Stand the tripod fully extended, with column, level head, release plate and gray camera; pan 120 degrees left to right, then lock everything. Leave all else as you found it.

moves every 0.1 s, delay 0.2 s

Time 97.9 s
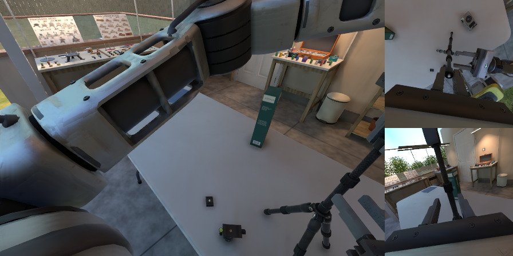C537 R576575296505503600600502495042e603573175 L576548301499600500489500401019e508510315

R501500517 L500499500
R501501516
R501500511
R500500504500500500476
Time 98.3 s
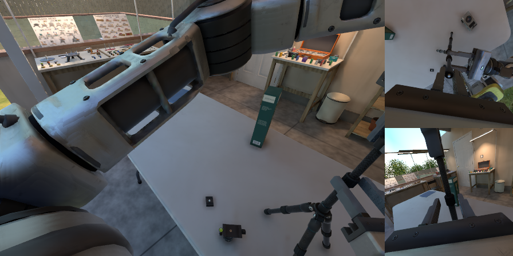C537 R576571302506500600600500494042e604576182 L576548301499600500489500401019e508510315

hold
hold
hold
R500500500500502500500 L501499500500498499500
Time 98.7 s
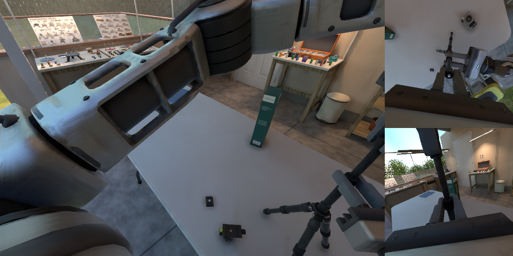C537 R577571305507500600600500493021e604577185 L576548301499600500489500401019e508510315

R501500500500511500496 L501499500500489499500
R502500499500521500500 L500499500500478499500
R502500499500528500500 L500499500500472499500
R503500499500531500500 L500499500500470499500
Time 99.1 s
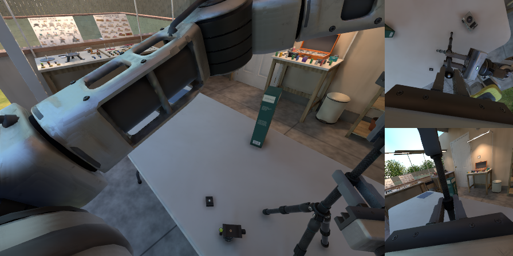C537 R577571305513500599599500487021e602579186 L576548301499600500496500400019e508510315

R503500498500531500500 L501499500500469499500e498495500
R503500497500530500500 L501499500500470499500
R501500497500527500500 L501498500500473499500
R500500497500522500500 L500499500501478499500
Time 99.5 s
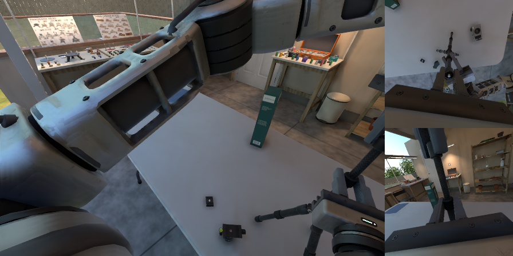C537 R579571304554500584584500446021e587594201 L576548301499600500538500408019e508509314

R500500498500513500500 L501499500501488498500
R500500499500505500521 L501499501500496498500
hold
R500500499 L500499500
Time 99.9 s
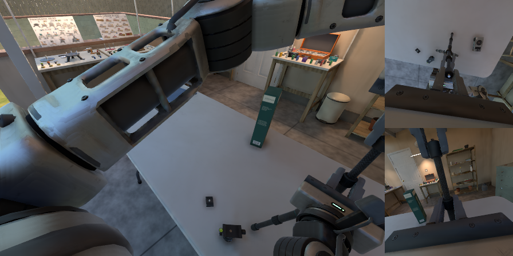C537 R579571303577500564564500423021e574600213 L576548301499600500564501423019e508508314

hold
R499500499
R496500496 L500500499
R492500493 L500501500
